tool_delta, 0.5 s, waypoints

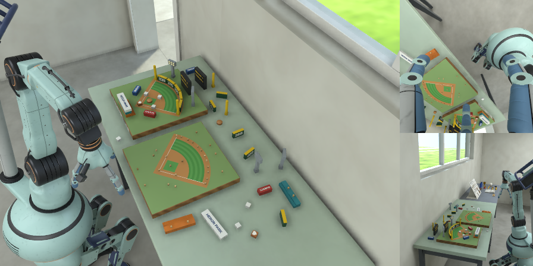R -298 876 629, 0 100 0, -76 0 65, 142, tips 0 -82 147, 71 41 147, -71 41 147. Base. Camera 1154, -1 74 68, 100 1 0

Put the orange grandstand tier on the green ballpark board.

R500500496500500500475t500515499i485492500m515492500
